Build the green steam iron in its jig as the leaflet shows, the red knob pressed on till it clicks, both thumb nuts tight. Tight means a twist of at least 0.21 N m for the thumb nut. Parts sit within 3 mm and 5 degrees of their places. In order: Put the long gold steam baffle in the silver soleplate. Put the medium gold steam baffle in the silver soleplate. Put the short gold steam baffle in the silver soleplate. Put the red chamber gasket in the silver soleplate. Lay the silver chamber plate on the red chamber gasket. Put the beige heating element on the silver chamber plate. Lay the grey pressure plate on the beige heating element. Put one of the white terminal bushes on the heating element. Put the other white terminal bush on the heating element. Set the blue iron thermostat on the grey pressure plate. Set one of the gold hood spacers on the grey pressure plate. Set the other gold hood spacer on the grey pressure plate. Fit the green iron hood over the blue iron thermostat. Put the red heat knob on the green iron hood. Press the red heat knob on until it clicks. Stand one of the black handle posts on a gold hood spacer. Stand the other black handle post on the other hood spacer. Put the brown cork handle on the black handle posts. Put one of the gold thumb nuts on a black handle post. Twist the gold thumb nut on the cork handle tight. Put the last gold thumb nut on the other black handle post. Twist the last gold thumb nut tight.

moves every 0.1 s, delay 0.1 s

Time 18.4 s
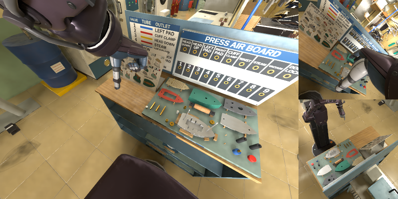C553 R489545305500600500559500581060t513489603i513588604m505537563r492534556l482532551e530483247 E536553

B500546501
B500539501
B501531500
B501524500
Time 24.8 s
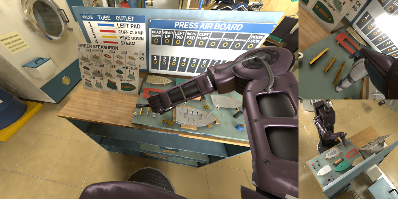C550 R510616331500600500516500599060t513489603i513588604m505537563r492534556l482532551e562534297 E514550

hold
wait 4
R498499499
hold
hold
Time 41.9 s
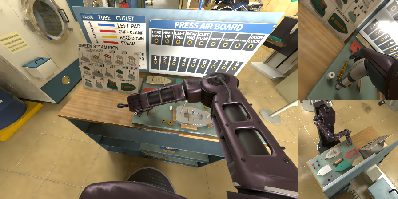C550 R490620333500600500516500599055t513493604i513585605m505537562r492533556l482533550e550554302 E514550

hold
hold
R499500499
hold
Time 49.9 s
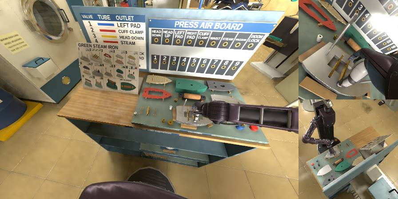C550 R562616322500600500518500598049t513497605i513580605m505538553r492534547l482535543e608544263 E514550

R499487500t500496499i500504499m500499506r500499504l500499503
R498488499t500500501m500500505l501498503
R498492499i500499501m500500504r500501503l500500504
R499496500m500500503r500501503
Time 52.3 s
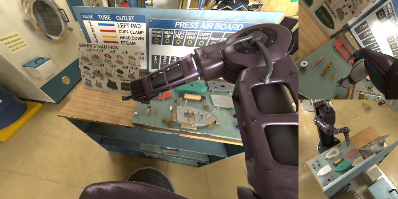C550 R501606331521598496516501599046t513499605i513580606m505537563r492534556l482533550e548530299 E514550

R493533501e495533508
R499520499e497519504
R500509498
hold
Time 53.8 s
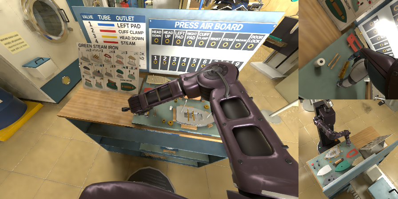C550 R500621332521598496516500599046t513499605i513580606m505537563r492534556l482533550e546545302 E514550

Rt500505500i500496500
hold
Ri500496500
Rt500504500i500496500
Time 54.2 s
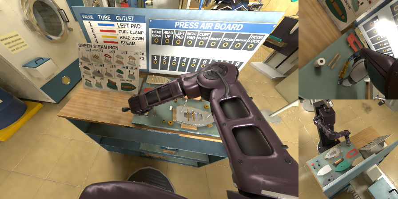C550 R500621332521598496516500599037t513505605i513574606m505537563r492534556l482533550e546545302 E514550

Rt500504500i500496500
Ri500496500
Rt499500500i500496500
Rt500503500m500500499r500500499
Rt501509500i501492500m500500498r500500498l501500499
Rt501516499i501487499m500500497r500500497l501500498
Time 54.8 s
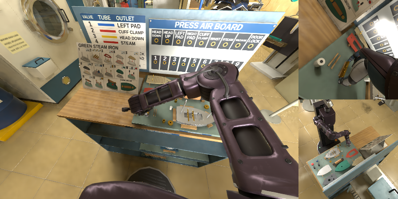C550 R500621332521598496516500599035t513506605i513571606m505537562r492534555l482533549e546545302 E514550

Ri501486499m500500497
R499496499t501516498i501484498m500500497r500500498l500500498
R499491499m500500497r500500498l500500498
R500481499r500500498
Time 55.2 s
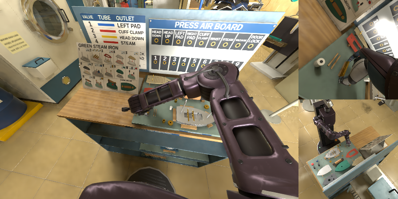C550 R500620332521598496516500599033t513507604i513571605m505537558r492534552l482533547e546544302 E514550

R501471499m500500497r500500498l500501498e503475496
R506459498e508463492
R512450497m500500498r500500498l500501498e514456488
R524451495e521449481
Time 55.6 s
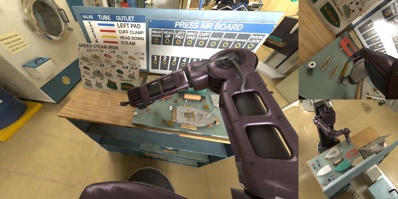C550 R502605331521598497516500599033t513507604i513571605m505537555r492534550l482534544e550531299 E514550

R535456493m500501498r500501498l500501498e523444474
R545466492e526446468
R550472491500501500500e534459468
R553477491e543475469
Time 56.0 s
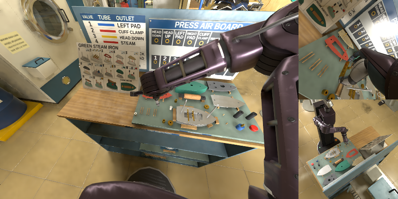C550 R518591329520598497516500599034t513507604i513571605m505538553r492534548l482535543e560512288 E514550

R554478491r499501499
R554479491
R554479491
R553479491500501499500
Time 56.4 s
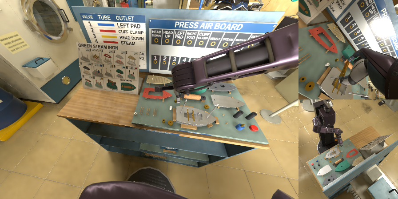C550 R539583325520598497517500599034t513507604i513571605m505538553r491535547l482535543e580507275 E514550

R552481491
R553488491
R551499491
R541520493
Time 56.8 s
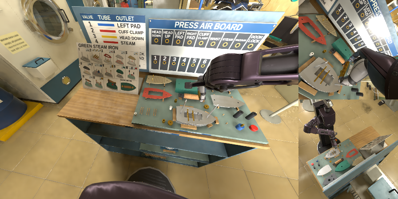C550 R561578322520598497517500599034t513507604i513571605m505538553r491535547l482535543e597510259 E514550

R527539495e526536495
R513553498e517540510
R504556500e510539517
R499555500e507541518
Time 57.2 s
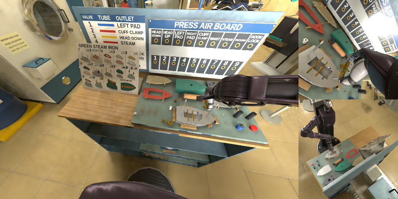C550 R568596321520598496517500598034t513507604i513571605m505538553r491535547l482535543e604524261 E514550

R498550500e505540516
R499539499
R499525499
R498512499
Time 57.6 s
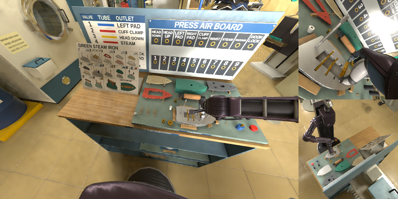C550 R568612321521598497518500598034t513507604i513571605m505538553r491535547l482535543e605536266 E514550

hold
hold
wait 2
R499502499500501500500
R500505498
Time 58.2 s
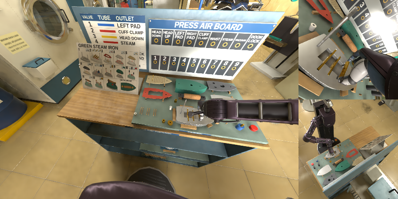C550 R568613321520598497517500598034t513507604i513571605m505538553r491535547l482535543e605537266 E514550

hold
hold
hold
hold
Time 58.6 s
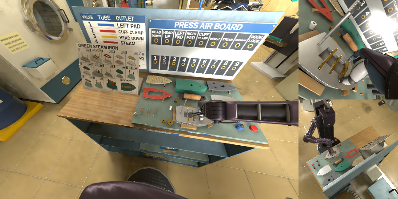C550 R568615320520598496518500598034t513507604i513571605m505538553r491535547l482535543e605538266 E514550

hold
R499504500
R499508500
R499507499
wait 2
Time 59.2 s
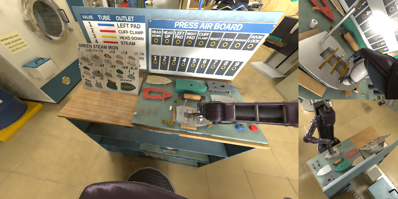C550 R568617321520598497518500598034t513507604i513571605m505538553r491535547l482535543e605539267 E514550

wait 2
R499502500t500508500i500492500
Rt500501500i500500501
Rt500498500i500502500
R500500499t501496500i501504500
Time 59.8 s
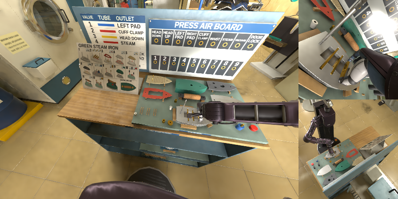C550 R568617321520598497518500598036t512506604i512572606m505538553r491535547l482535543e605540267 E514550

R500489499t501491500i501508500m500499502r500500501l500500501
R499475499t501491500i501509500m500500505r500498503l501497503
R498458500t500495500i500504500m500500505r500499505l500499503
R498447499t500499500m500500505l501498503
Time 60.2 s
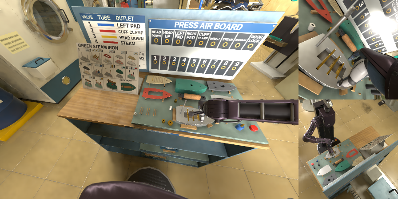C550 R568608320520598497518500598049t513497604i513581606m505537557r491534550l482533545e605535264 E514550

R499443499t500501500i500498500m500500504r500500502l500500504e499467481
R499444499m500499504r500500502e497467481
R498454500t500501500e497475485
R498465500m500500501r500500502l500500501
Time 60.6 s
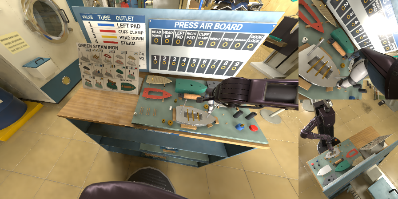C550 R568587320520598497518499598047t513498604i513579606m505536562r491534553l482533549e605523257 E514550

R499480500r500500502
Rl501500501
R499499500
hold
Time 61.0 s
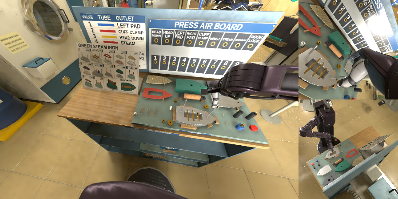C550 R568582320520598497518500598046t513499604i513579606m505537562r491534555l482533550e605521255 E514550

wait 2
Rt500493500i505503501m499495502r500496502l501497503
Rt500487498i506518495m499499506r500500507l500500506
Ri505518494m499504510r499502510l499502508
Ri502511495m500505511r499503510l498502509
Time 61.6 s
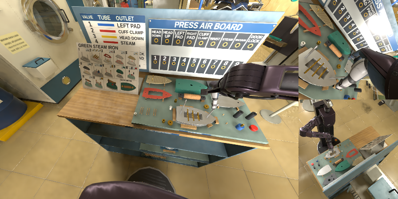C550 R568582320520598496518500598060t513490603i518591604m505534567r491532560l482532554e605521256 E514550

Ri501508496m500506510r499505510l498503508
Rm500507510r500506510l499505508
Rm500509510r500507510l500506508
Rm500510509r500508509l500507508
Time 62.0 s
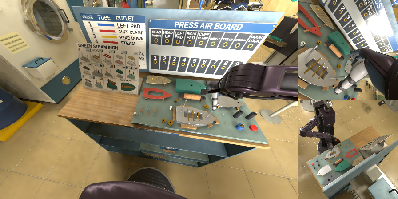C550 R568582320520598496518500598074t513486602i519601599m504543581r491539574l480537565e605521256 E514550

Rm500511508r500509509l500508507
Rm499512507r500510508l500509506
Rm499513506r499511507l499510506
Rm500514505r499512506l499510505
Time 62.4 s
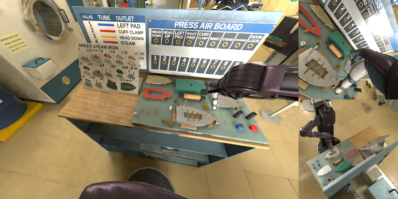C550 R568582320520598496518500598080t513486602i519601598m504557592r490550586l480547575e605521256 E514550

Rm500515504r499513505l499511504
R495495502m500515503r500514504l499512503
R489488507500500501500m500511502r500512503l499510502
R478487516500500502500m500508502r500509503l499508502
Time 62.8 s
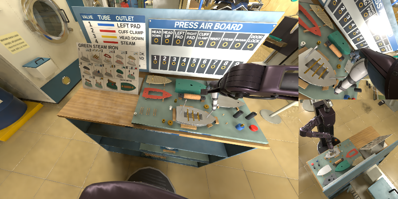C550 R567581321520598496518500598080t513486602i519601598m504576597r490567592l479561581e603519257 E514550

R466496525501500503500m500506502r500506503l499505502
R457504532501499504500m500505502r500505502l499504502
R454507535502499504500m500505502r500505502l499504502e467498541
R454508536502499504500m500505502r500505502l500504501e466501539
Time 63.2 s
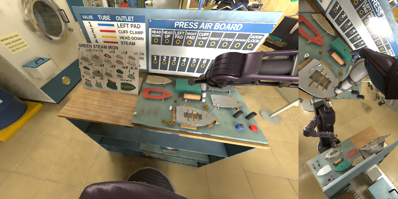C550 R554580331516599497518500598080t513486602i519601598m504584600r490576596l477569583e593517271 E514550

R454507535503499505500m500505502r500505502l500505501e465504536
R454507534502499505500m500505501r500505502l500505501
R453507534502499505500m500505501r500506501l499504501
R454508535502499504500m500506501r500506501l499504501
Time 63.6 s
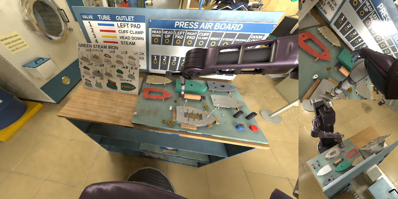C550 R537583345510599499517499599080t513486602i519601598m504591602r489583599l477575585e579520284 E514550

R454508535503499505500m500505501r499506500l499504500
R456512534503499505500m500506500r499506500l499505500
R457518532503499505500m500506500r499506500l499505500
R463529527503499504500m500506499r500505500l499504500
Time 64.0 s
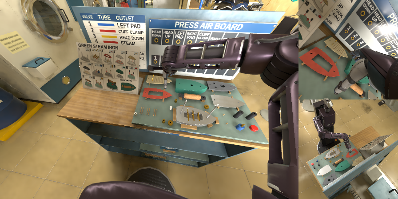C550 R519587358504600501516498599080t513486602i519601598m504599603r489591599l476581585e564527295 E514550

R472541521r500505499l499505499
R483550513r500505499l499505499
R492552506r500505499l499505498
R498545501r500504499l499505498
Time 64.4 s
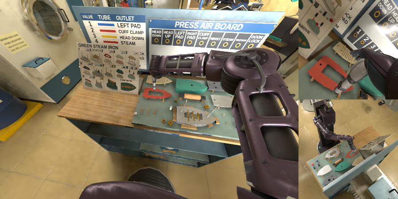C550 R509603366501600503515497599080t513486602i519601598m504604602r488599598l474588584e555540300 E514550

R500534499l499505498
R500520499l499504498
Rl499504497
R499502499
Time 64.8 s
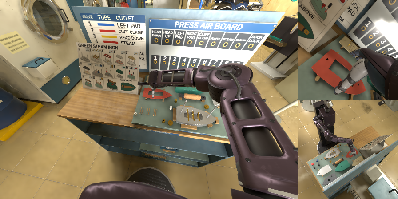C550 R509615366501600503515496599080t513486602i519601598m504604602r488601597l473594582e554546301 E514550

hold
hold
hold
R501506498t500501501i500501500
R501513497
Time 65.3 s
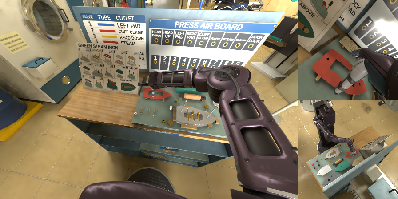C550 R509616366501600504515496599080t513486602i519601598m504604602r488601597l472596579e554547301 E514550

R501517497e503515500
R500515499e503517500
R500510499i500501499
hold
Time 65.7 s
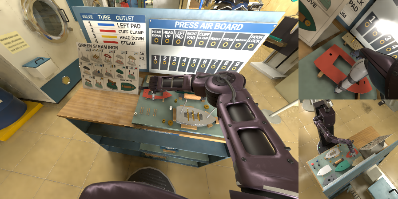C550 R510623366501600503515497599080t513486602i519600599m504604602r488601597l472596579e555552301 E514550

Rt501501500
Ri500501499
Rt500501500
Rt499501500i499498501m500498501r501498501
Ri499498501r500498501
Rm499498501r500498501
Ri500498501m499498501r500498501
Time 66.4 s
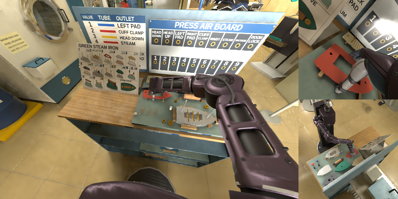C550 R510623366501600504515496599080t513486601i518596602m503601603r489599599l472596579e555553301 E514550

Rt500501501i500498501m500498501r500498501
Rt501501501m500498501r500498501
Rt502501501m500497501r500498501
Rt503501501r500498501
Rm500497501r500498501
Rr500498501
hold
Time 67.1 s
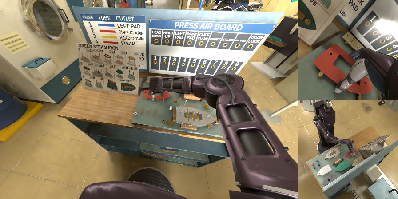C550 R510623366501600504515496599080t514485602i518595602m503597605r489595601l472596579e555553301 E514550

hold
R499500499500501500500
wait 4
R499499499
R499494499
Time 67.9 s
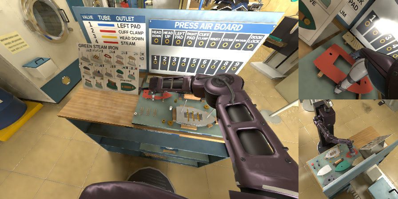C550 R510623366501600503516497599080t514485602i518595602m503596605r489595601l472596579e555553301 E514550

R499489499
R499485500m500497501r500498501
R499486500t500501500
R499491499r500498501
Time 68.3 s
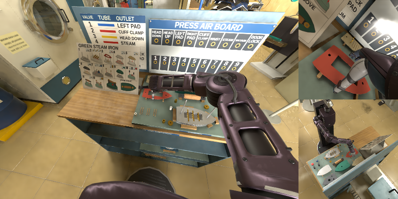C550 R510619366501600504516496599080t516487602i518594602m503595606r489594601l472596579e555550301 E514550

Rm500497501r500498501
Rr500498501
Rm500497501r500498501
Rm500497501
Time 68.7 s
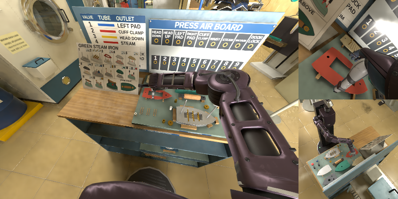C550 R510617366501600503516497599080t516487602i518594602m503590607r489590603l472596579e555549301 E514550

hold
Rm500498500
hold
Rm500499500
R499502499m500499500
R499507499
R499511499m500499500
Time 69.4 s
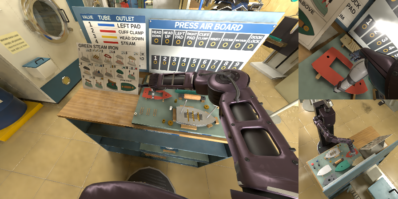C550 R510619366501600503516496599080t516487602i518594602m503588607r489590603l472596579e555550301 E514550

R499513499m500499500
R499510499
R499508499t499500500
hold
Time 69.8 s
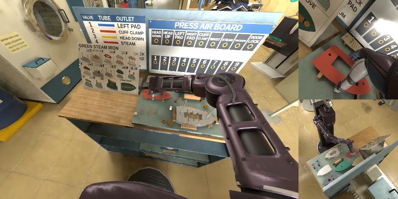C550 R510622366501600504516496599080t515486602i518594602m503590607r489590603l472596579e554552302 E514550

R499501499t499502501m500497501
Rm500499500
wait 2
Rt500499500i501501500m500503499r500502499
hold
Rr500502499
Rt500501500m500503499r500502499
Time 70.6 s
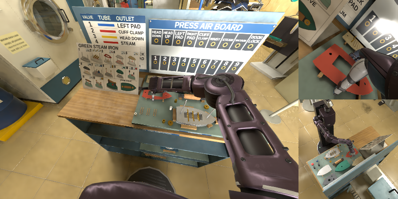C550 R510623366501600503516497599080t514484601i519594602m503594605r489593602l472596579e554552301 E514550

Rr500502499
Rm500503499r500502499
Ri499501499r500502499
Rr500502499
Rm500501500r500502499
Rr500502499
Rm500501500r500502499
Ri501501500m500501500r500502499
Rr500502499
